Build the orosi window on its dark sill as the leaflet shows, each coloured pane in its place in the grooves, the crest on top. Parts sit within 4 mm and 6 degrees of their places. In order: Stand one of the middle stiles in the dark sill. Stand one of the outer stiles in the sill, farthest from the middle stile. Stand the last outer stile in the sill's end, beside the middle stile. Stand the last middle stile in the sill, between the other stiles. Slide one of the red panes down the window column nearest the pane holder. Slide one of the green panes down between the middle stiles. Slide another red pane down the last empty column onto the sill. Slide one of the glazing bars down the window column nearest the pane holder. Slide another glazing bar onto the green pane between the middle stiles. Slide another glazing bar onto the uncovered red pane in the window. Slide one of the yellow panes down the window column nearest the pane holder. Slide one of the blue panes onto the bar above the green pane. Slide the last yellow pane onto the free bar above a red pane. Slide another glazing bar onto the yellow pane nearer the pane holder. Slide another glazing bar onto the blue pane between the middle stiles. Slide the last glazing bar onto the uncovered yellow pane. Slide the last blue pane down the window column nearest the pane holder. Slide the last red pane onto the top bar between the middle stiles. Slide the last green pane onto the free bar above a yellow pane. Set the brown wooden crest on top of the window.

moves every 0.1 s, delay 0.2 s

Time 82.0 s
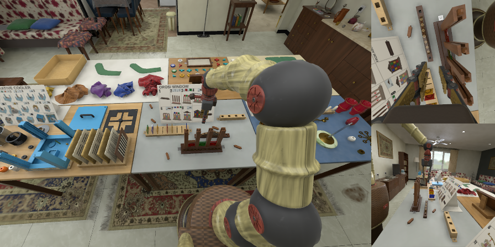C554 R530669385499600499483499401028e541543306

R539553531501511499500
R539554531501511499500
R537555529501510499500
R534554526502509499500
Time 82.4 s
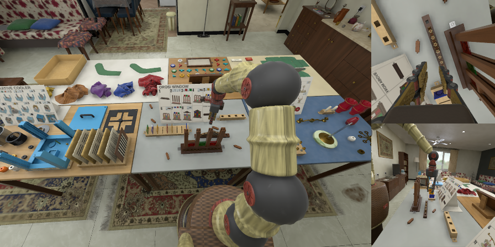C554 R546689396499600499468499405028e546555324

R527550521502508499500
R517539513
R508526507501502500500
hold
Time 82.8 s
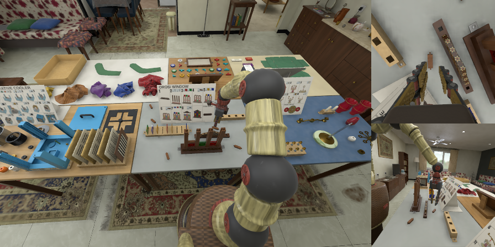C554 R558709404500600499456499410028e553569338

R502505502
hold
hold
hold
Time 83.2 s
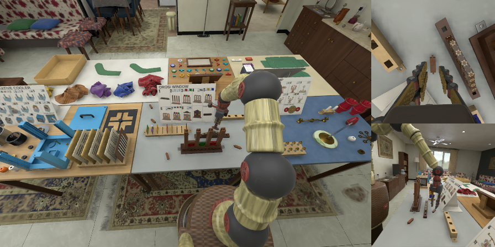C554 R559713405500600500456500410028e554573341

hold
hold
R501502502
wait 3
R501511502
R501520502
R501526502
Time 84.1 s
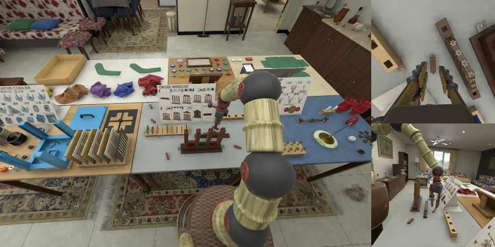C554 R559714405500600500456500410028e554573341

R501522503
R501515502
hold
hold
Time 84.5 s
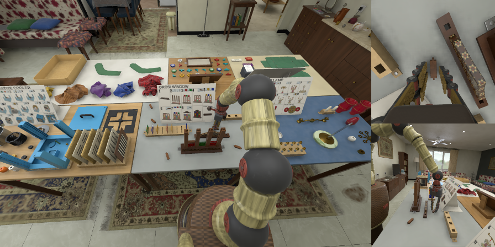C554 R559722405500600500456500410028e554578344

hold
hold
R501502502500500499472
hold
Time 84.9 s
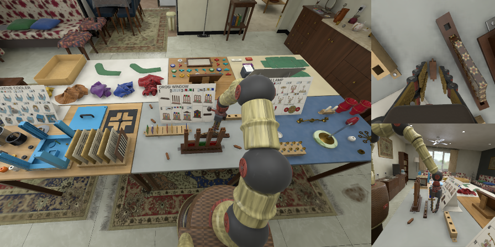C554 R559723405500600500456500410028e554579345

hold
hold
hold
hold
